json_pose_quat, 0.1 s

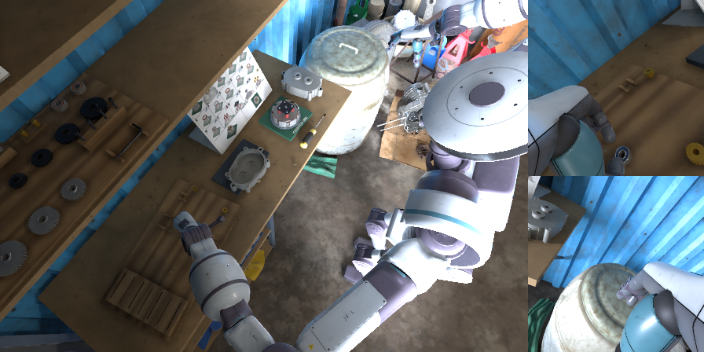R 299 -653 151, -1 0 -100, 94 -35 0, 119, tips 21 -14 152, 30 130 154, 6 130 155. L 766 407 31, 1 0 -100, -97 24 -1, 13, tips 24 -35 134, 26 -82 135, 9 -54 93. Base. Camera 324 556 1185, 23 -37 -90, -89 -44 -5
{"right": {"position": [0.299, -0.653, 0.151], "rotation": [0.000, -0.821, -0.570, 0.003], "gripper": 0.119, "thumb": [0.021, -0.014, 0.152], "index": [0.030, 0.130, 0.154], "middle": [0.006, 0.130, 0.155]}, "left": {"position": [0.766, 0.407, 0.031], "rotation": [0.004, -0.615, 0.788, -0.002], "gripper": 0.013, "thumb": [0.024, -0.035, 0.134], "index": [0.026, -0.082, 0.135], "middle": [0.009, -0.054, 0.093]}, "base": [0.000, 0.000, 0.000]}

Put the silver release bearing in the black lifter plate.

{"right": {"position": [0.299, -0.654, 0.151]}, "left": {"position": [0.766, 0.404, 0.016], "rotation": [0.004, -0.615, 0.789, -0.002], "gripper": 0.018, "thumb": [0.024, -0.031, 0.134], "index": [0.026, -0.085, 0.135]}}
